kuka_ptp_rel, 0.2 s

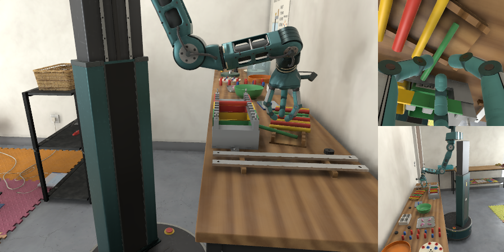R joints -38 16 87 41 -91 109, 355 317 82, -2 4 -100, 42 -91 -4, 26, tips 0 -21 152, 18 11 152, -18 10 152. Torso joints 767. Base. Camera 770 -505 355, -67 66 -33, 70 71 -1

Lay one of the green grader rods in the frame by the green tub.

PTP_REL {A1 0.02, A2 0.17, A3 -0.27, A4 -0.49, A5 1.03, A6 2.36}
GRIP(25.6)
